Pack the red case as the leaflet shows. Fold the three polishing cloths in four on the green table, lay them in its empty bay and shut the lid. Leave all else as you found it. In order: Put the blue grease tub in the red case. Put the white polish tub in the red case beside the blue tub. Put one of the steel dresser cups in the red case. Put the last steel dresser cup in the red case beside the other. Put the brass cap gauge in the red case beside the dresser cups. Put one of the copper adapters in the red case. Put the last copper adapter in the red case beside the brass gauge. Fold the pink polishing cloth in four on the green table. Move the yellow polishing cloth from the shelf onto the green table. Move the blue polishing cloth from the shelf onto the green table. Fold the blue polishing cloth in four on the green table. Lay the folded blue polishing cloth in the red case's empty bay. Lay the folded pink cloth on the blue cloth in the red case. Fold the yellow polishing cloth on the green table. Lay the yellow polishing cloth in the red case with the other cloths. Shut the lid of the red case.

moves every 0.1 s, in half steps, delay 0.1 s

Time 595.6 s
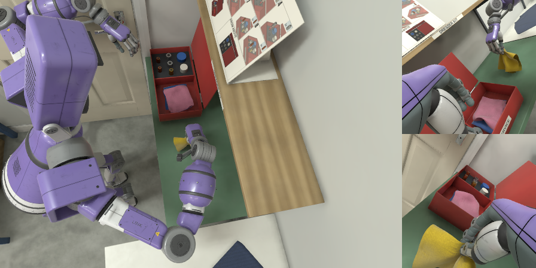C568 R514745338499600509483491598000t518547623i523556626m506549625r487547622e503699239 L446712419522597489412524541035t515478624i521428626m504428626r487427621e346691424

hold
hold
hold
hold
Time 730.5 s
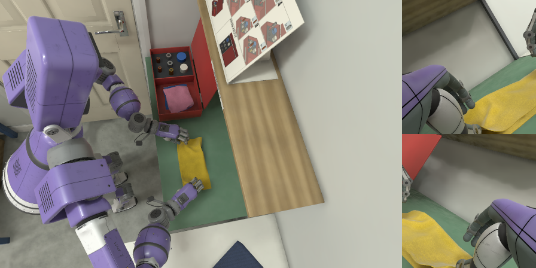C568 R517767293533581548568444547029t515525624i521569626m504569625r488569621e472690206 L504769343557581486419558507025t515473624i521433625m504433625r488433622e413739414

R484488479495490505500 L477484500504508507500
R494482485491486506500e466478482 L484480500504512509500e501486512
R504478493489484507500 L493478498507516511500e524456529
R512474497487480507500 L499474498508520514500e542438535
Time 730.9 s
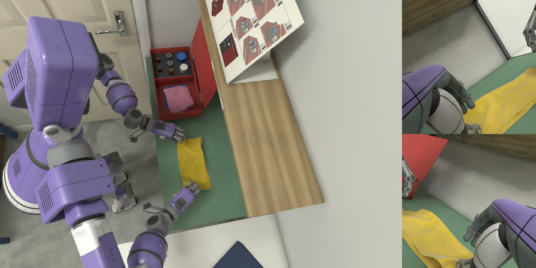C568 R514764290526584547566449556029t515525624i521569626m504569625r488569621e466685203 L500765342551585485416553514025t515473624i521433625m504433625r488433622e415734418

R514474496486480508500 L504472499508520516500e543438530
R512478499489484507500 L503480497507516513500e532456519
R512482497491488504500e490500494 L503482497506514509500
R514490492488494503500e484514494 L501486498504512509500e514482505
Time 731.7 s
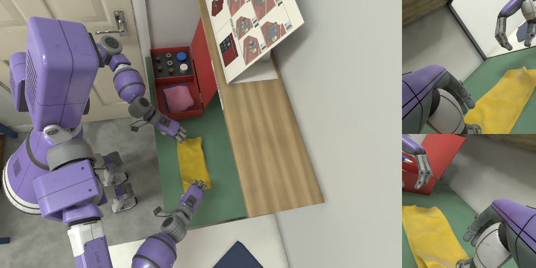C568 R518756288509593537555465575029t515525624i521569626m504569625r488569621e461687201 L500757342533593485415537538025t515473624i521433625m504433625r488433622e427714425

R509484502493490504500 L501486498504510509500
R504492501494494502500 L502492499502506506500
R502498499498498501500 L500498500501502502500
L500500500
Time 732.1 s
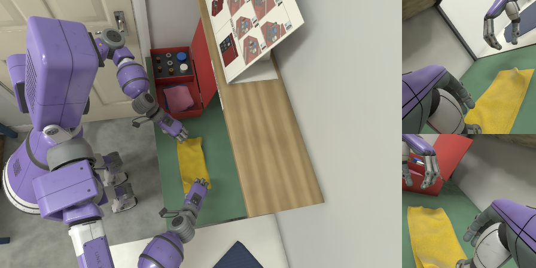C568 R519754288504594533551470581029t515525624i521569626m504569625r488569621e462686201 L500755341527595485416531545025t515473624i521433625m504433625r488433622e430710425

hold
hold
hold
R503502505498496501500t500496500i500504500m500504500r500504500 L501502498502504499500t500505500i500495500m500495500r500495500
R508504514498492499500t500490500i500510500m500510500r500510500 L502504493504510501500t500510500i500490500m500489500r500489500
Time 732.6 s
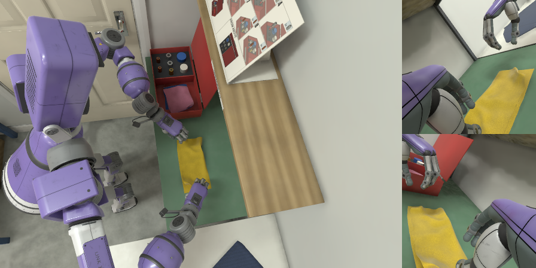C568 R519754288504594533551470581029t515525624i521569626m504569625r488570621e463686201 L500755341527595486416531545025t515474624i521433625m504433625r488433622e430709425

R515506525495486497500t500485500i500514500m500514500r500514500 L507506488507516502500t500515500i500485500m500485500r500487500
R518510530493482498500t500483500i500516500m500516500r500516500 L509508485507522502500t500517500i500483500m500483500r500486500
R520510536491478498500t500486500i500513500m500513500r500513500 L510508481509526504500t500515500i500485500m500485500r500485500
R520510538489478499500 L510508481511526503500
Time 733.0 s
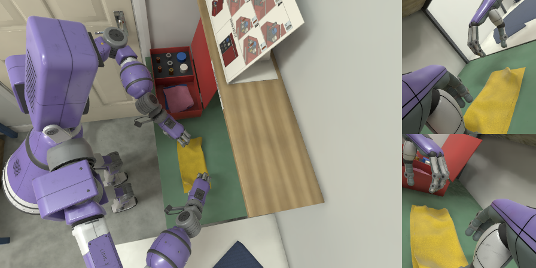C568 R523755294502596529541473587064t515507625i521587626m504586626r488587621e473687206 L501756338524596487423527558062t515491624i521414625m504415626r488416622e436704424

R523510540489478499500 L509508479511526503500
R523510540491476498500 L509510479509526504500
R523512540491476498500 L511510479509528504500
R521512540491476498500 L511510479511528503500e548440469
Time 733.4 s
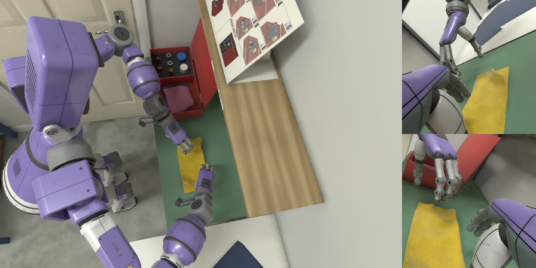C568 R527758302498598522524479595075t515501625i521592626m504592626r488592621e485688215 L503758334519598490436520574075t515498624i521408625m504408625r488408622e444696419

R516512539491478496500 L511510479511526503500e548438463
R512516538491478496500 L511514479511528503500e548444454
R504518538491480496500 L514516476509528502500
R496520538491480496500 L519518477508526500500e540466448
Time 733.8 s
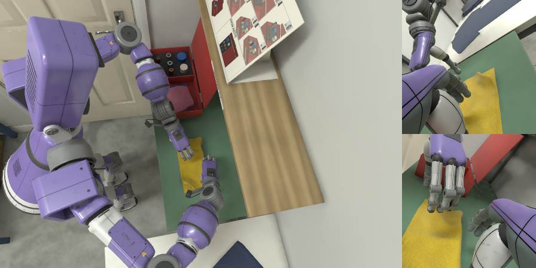C568 R530762311497599514505486599075t515501625i521592626m504592626r488592621e495690224 L506762328516599495455512588075t515498624i521408625m504408625r488408622e455683410

R494520539488480495500 L519520477510526499500e534492454
R492522539488480495500 L518522475510526499500e524522465
R492524539491482496500 L516524475510528499500e518548473
R493522535493484496500 L517522477508526500500
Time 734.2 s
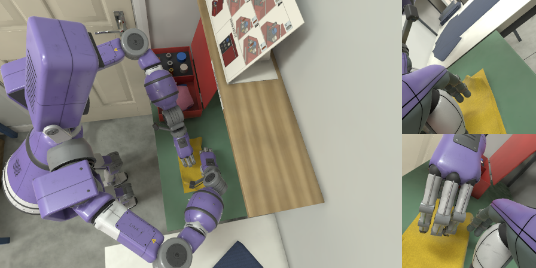C568 R529766319498600506491494599075t515501625i521592626m504592626r488592621e502690234 L510766323516599499473505596075t515498624i521408625m504408625r488408622e460686402

R492526527493486498500 L511526480506520500500
R498524517495492497500 L507524488504512499500
R498524509498496499500 L503526495
R499524502 L502524499
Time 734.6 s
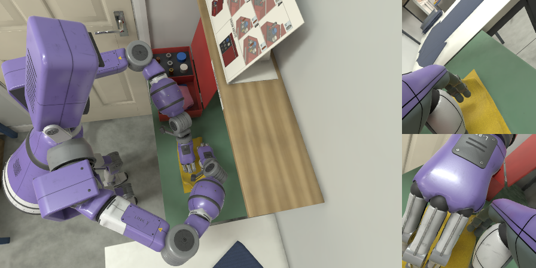C568 R528771323500600502483498599075t515501625i521592626m504592626r488592621e505692240 L512771321515599501483502599075t515498624i521408625m504408625r488408622e462694398

R500520500 L500520500
R500514500 L500514500
hold
hold
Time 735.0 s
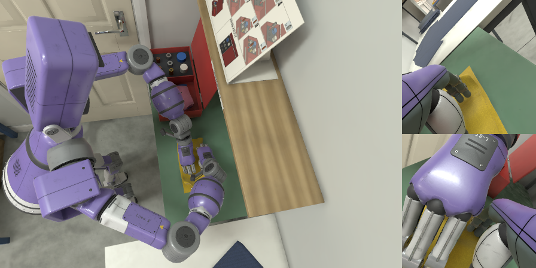C568 R528775323500600502483498599075t515501625i521592626m504592626r488592621e505694241 L512775320516599501483502598075t515498624i521408625m504408625r488408622e462696397

hold
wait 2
R500502500 L500502500500502500500
R500504500 L500504500
R500506500 L500506500
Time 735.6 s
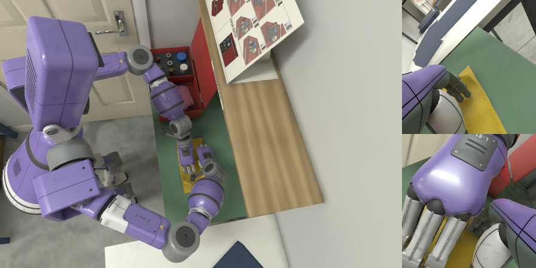C568 R528775323500600502483498599075t515501625i521592626m504592626r488592621e505694241 L511775320516599501484502599075t515498624i521408625m504408625r488408622e461697397

R500506500 L502506499
R500506500 L502506499
R500506500 L500506500
R500506500 L500506500
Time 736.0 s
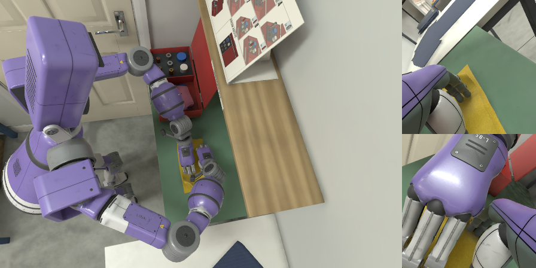C568 R528776323500600502483498599075t515501625i521592626m504592626r488592621e505695241 L512777320516599501484502599075t515498624i521408625m504408625r488408622e461698397

R500506500 L501506502
R500500500 L500500500
Rt500501500 Lt501500500
hold
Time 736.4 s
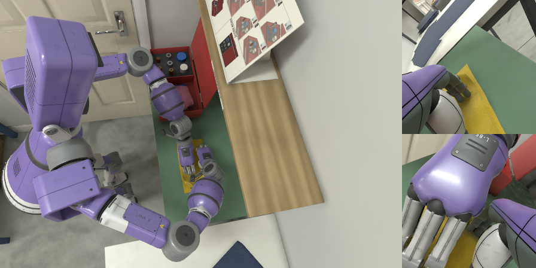C568 R528777323500600502483498599075t515501624i521592626m504592626r488592621e505695241 L512777320516599501484502599075t515498624i521408625m504408625r488408622e461698397

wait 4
R500502500 L501502502
R500506500 L501504502
R500508500 L500506500
hold
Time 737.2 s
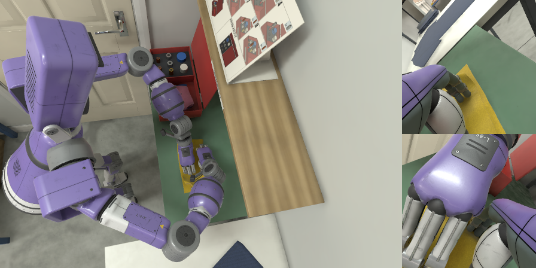C568 R528777323500600502483498599075t515501624i521592626m504591625r488592621e505695242 L512777320516599501484502599075t515498624i521408625m504408625r488408622e461698397

Rt500502500 Li500501500
L501508502
hold
Rm499501500
hold
Li500501501
hold
Rt500503501i500501500r500499500 Lt501498501
Rt500507500i500496500m500495500r500494500 L500508500502500499500t500494500i500504500m500505500r500505500
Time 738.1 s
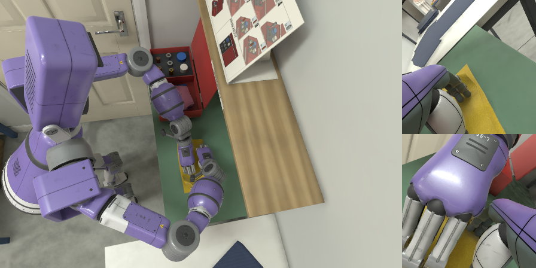C568 R528777323500600501483499599076t515501624i521592626m504592625r488592621e505695242 L512777320516599501484502599075t515498624i521408626m504408625r488408622e461698397

Rt500506500 Lt500495500i500503500
Rm500495500r500495500 Li500503500m500505500r500505500
R500508500t500506500i500496500m500495500r500495500 Lt500495500i500504500m500505500r500505500
Rt500506500m500495500r500495500 Lm500505500r500505500
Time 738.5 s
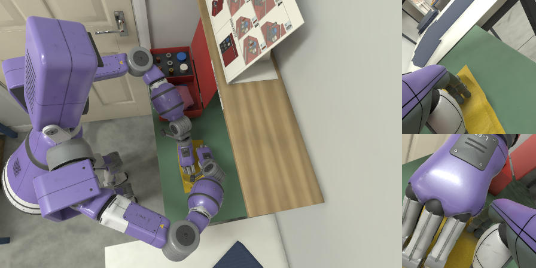C568 R528777323500600501483499599068t515504624i521587626m504587625r488585621e505695242 L512777320516599501484502599068t514495624i521409625m504414626r488414622e461698397

Rt500506500i500496499m500495500r500495500 Lt501495500i500505500m500505500r500505500
Rt500507500i500496499m500495500r500495500 Lt501495500i500505500m500505500r500505500
Ri500495500m500495500r500495500 Lt501494500i501505500m500505500r500505500
Rt500507500i500494500m500495500r500495500 L501508502i501506500m500505500r500505500
